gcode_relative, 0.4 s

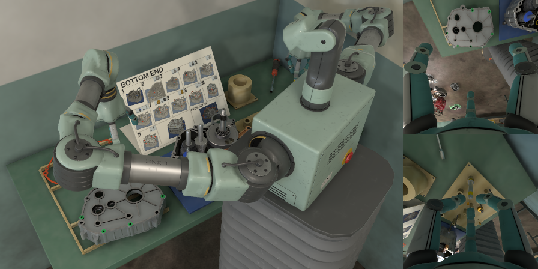R 371 -602 176, 0 1 -100, -99 10 0, 24, tips 0 -20 147, 17 10 147, -17 10 147. L 466 258 403, 0 0 -100, 0 -100 0, 142, tips 0 82 147, 71 -41 147, -71 -41 147. Base. Camera -295 785 1295, 46 -54 -70, -76 -65 0

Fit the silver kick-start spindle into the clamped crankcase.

T1 G91 G1 X0.3 Y0.0 Z-1.2 A0.0 B0.0 C0.0 S24.0
